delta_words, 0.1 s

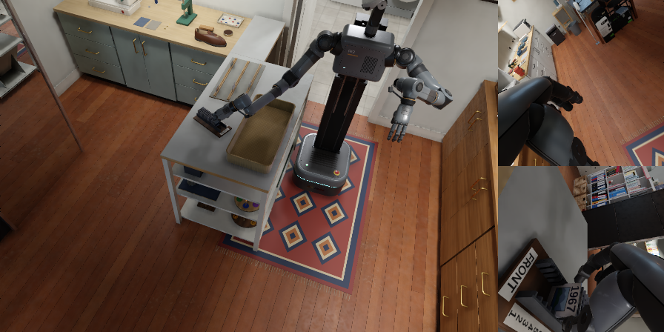R -108 1518 1498, -46 81 36, -73 -11 -67, 30, tips 16 14 123, 26 77 125, 6 43 70, -13 41 62. L 765 1203 1168, 0 100 0, 29 0 96, 96, tips 17 13 122, 29 -106 123, 6 -107 125, -18 -107 121. Base. Camera 1583, 4 79 61, 100 -6 0

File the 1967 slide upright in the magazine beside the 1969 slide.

R right 0 close 3t501502500i500498500m500500500r500500500 L right 0 tipaway 0 B500500500
